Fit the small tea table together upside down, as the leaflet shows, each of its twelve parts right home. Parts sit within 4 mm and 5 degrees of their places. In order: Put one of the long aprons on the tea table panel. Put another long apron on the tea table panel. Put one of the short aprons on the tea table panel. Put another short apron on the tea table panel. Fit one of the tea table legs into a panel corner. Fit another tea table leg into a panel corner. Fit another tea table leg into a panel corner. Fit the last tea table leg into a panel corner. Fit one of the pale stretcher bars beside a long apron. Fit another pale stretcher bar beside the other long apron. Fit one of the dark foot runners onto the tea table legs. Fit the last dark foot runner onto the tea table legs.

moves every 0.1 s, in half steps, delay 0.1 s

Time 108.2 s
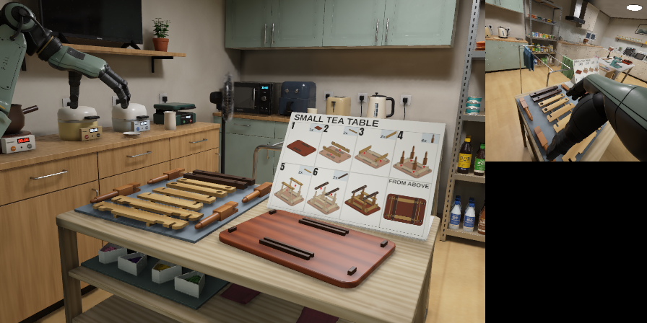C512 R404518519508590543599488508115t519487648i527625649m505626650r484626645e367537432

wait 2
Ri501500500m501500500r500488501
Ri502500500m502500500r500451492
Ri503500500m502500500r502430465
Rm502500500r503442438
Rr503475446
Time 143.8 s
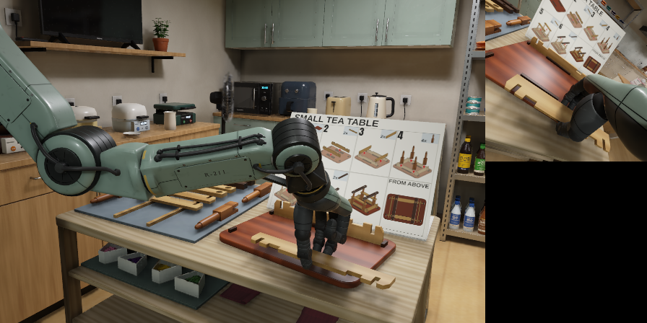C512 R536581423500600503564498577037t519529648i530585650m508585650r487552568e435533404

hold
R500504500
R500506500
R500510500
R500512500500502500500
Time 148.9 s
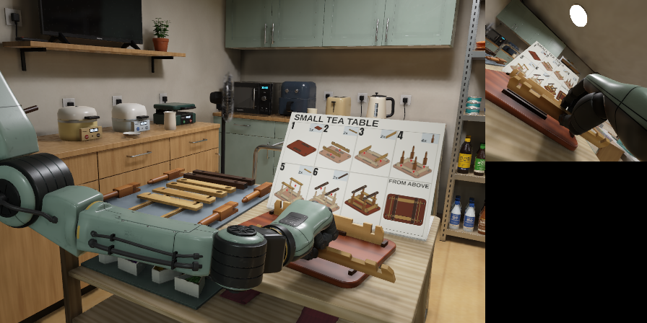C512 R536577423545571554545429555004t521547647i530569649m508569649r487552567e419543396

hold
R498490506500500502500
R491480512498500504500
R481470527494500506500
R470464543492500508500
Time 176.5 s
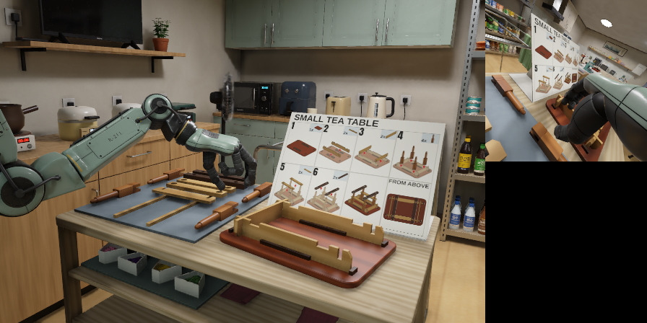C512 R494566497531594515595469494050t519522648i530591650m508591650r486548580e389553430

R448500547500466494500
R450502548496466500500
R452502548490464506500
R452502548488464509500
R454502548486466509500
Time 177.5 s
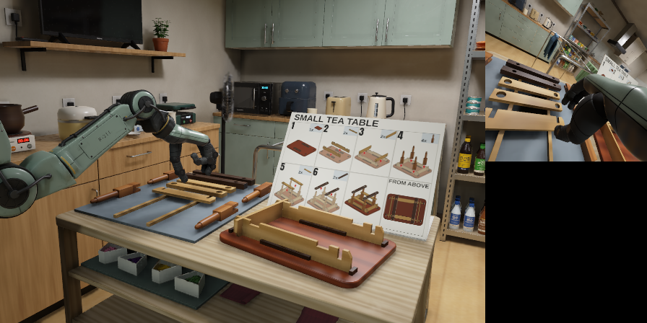C512 R467568521514598516578479559050t519522648i530591650m508591650r486548580e387554431

R475512527485466511500
R479514525485468511500
R481516521486468509500
R485520517490474508500
R491526512494482506500
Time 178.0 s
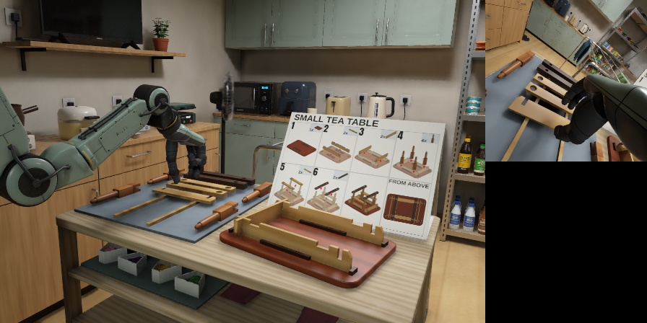C512 R459571528503600503556496583050t519522648i530591650m508591650r486548580e394550439

R494526506496490504500
R498518502
R500510500
R500504500
hold
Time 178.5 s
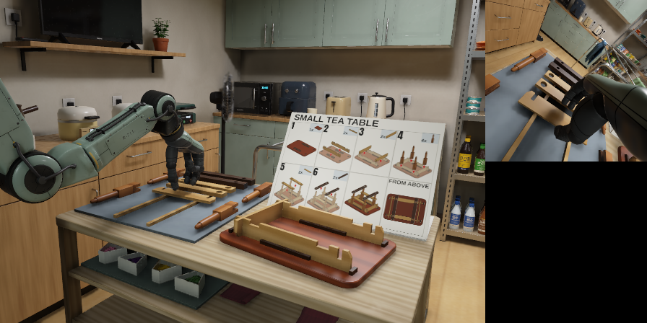C512 R458577530500600500548500588050t519522648i530591650m508591650r486548580e395550440

hold
R500510500
R500520500
R498526500
R498524498
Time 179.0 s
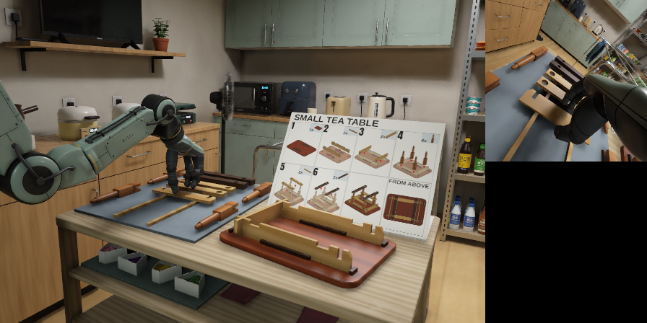C512 R458580530500600500548500588050t519522648i530591650m508591650r486548580e394550439

R494516492
R493508488
R491502486
R491502484
R494508490500498502500
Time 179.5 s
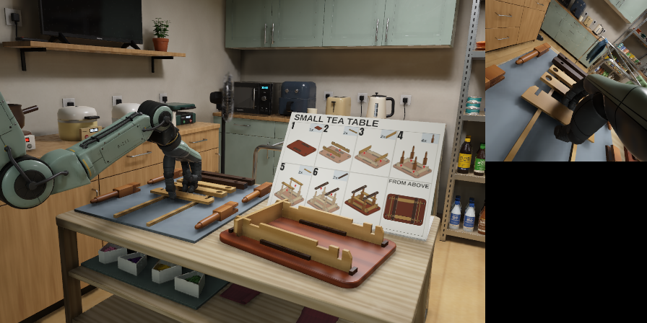C512 R456583527500600500548500588050t519522648i530591650m508591650r486548580e392551436

R500512498
R502514502
R502510504
R502504502
hold
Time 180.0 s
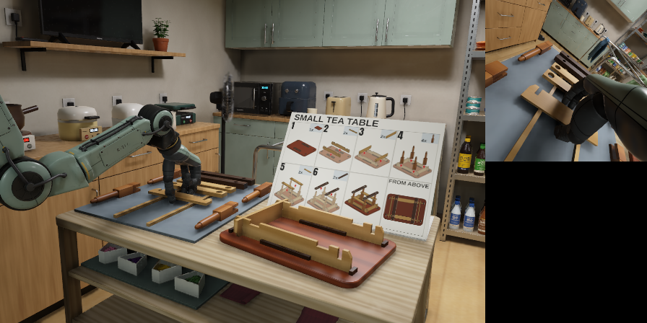C512 R456586527499600500548500588050t519522648i530591650m508591650r486548580e391552435

hold
Rt500502500i500498500m500498500
Rt500505500i500495500m500495500
Ri500495500m500495500
Rt500504500i500495500m500495500
Rt500503500i500495500m500495500
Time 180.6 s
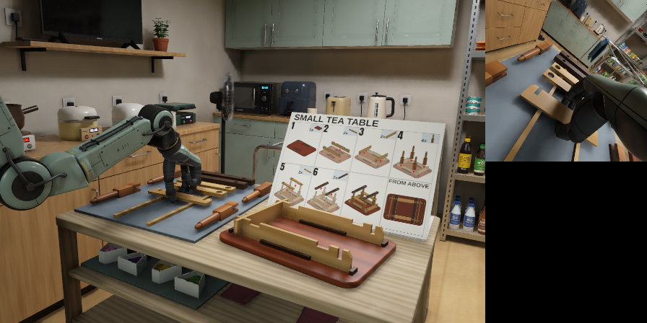C512 R456585527499600500548500588042t519525648i530587650m508587650r486548580e391552435

Rt500499500i500499500m500499500
Rt500505499i500498499m500498499r500500499
Rt501512498i500496499m500496498r500500496
Rt501516497i500494499m500494498
R500496500t501514497m500494498r500500496
R500490500t501514497i499492498m499492497r500500497
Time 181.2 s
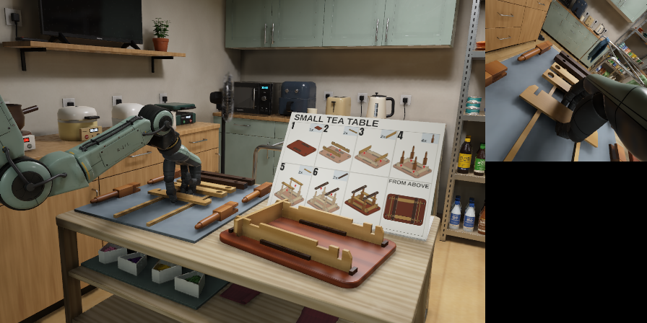C512 R456585527499600500548500588037t520528648i531585650m508584650r487548576e392552435

R500478500r500500497
R500470500m500492498r500501497
R500470500r500501497
R500476500
R500486500t501515497r500501497
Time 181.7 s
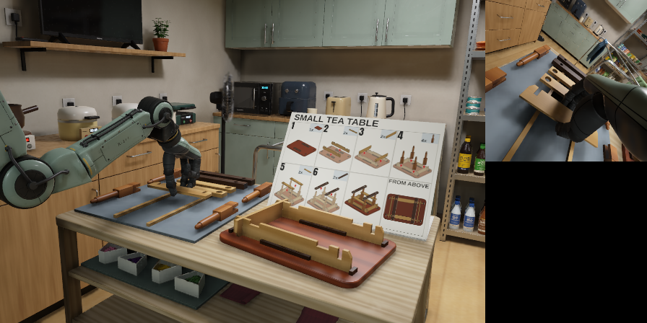C512 R456580527500600500548500588037t520528648i531584650m509584650r486549572e393551437

hold
hold
Rr500501498
R500500500500502500500
R504498496502504498500
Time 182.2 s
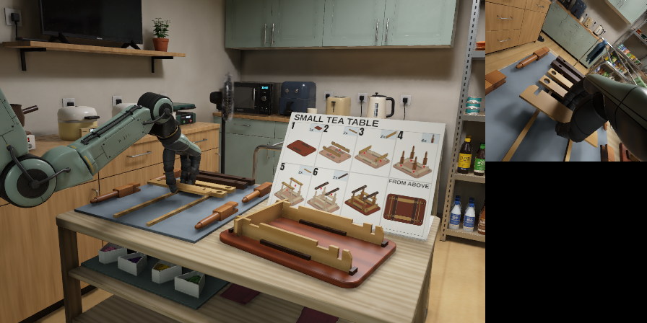C512 R456578527499600500548500588037t520528648i531584650m509584650r486551568e393551437

R508494490504508496500
R515486481508516492500
R523482473512522491500
R534480466515526489500
R540480460517528487500
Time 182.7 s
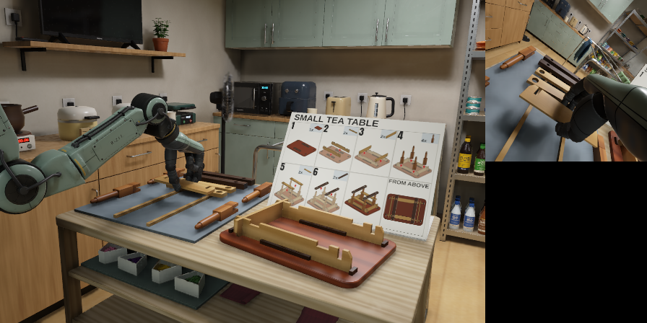C512 R461575522506600508560490580037t520528648i531584650m509584650r486551567e390553433

R544480454517530487500
R551482448515530487500
R559484445515528485500
R563486439515528485500
R567488435515528487500
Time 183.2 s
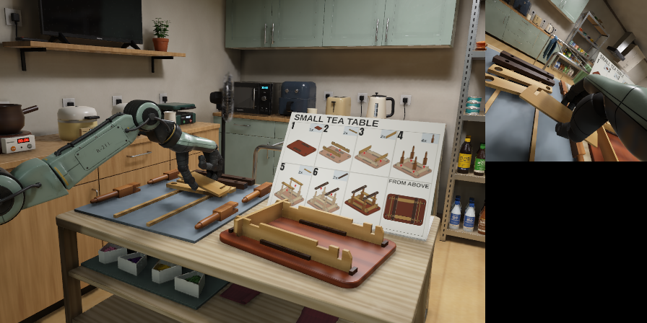C512 R476569509522596520576471558037t520528648i531584650m509584650r486551567e384555424

R571488433513528489500
R575488432508528494500
R577490432504528500500
R579490432500530508500
R579490434495530514500
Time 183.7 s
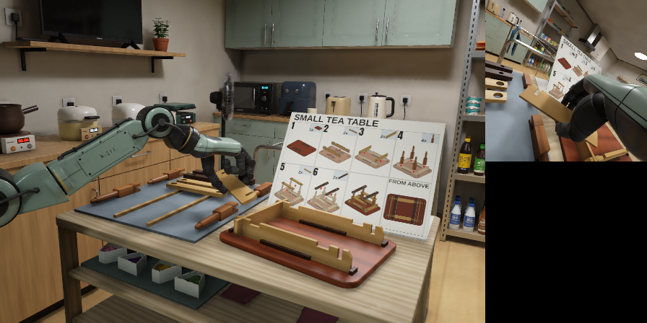C512 R499566489530593520589465530037t520528648i531584650m509584650r486551567e388555422

R577490438495528518500
R573492442493528520500
R567496445493530520500
R560498451493530520500
R554502459493530520500
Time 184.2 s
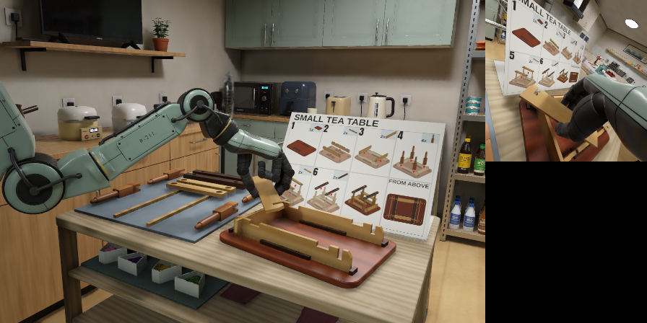C512 R517565474518598510598481508037t520528648i531584650m509584650r486551567e404550427

R550504462491530520500
R542510468493528518500
R533516476493524516500
R521522483495518512500
R513524489498512508500
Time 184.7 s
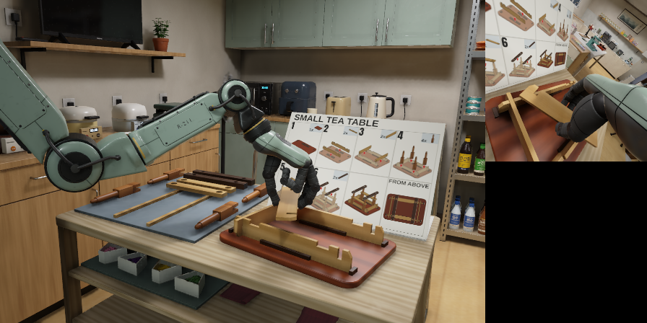C512 R528568465502600501599498483037t520528648i531584650m509584650r486551567e421541433

R506520494
R502514500
hold
R498502500
hold
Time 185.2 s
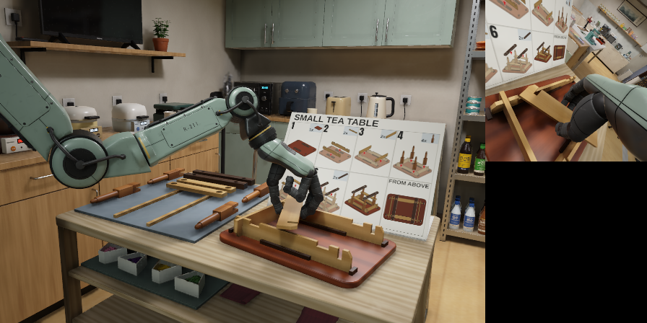C512 R529572464500600500598501480037t520528648i531584650m509584650r486551567e423539433

hold
R500502500
R498506500
R498512500
R498514500
R500510500t502515497i499493499m499492498
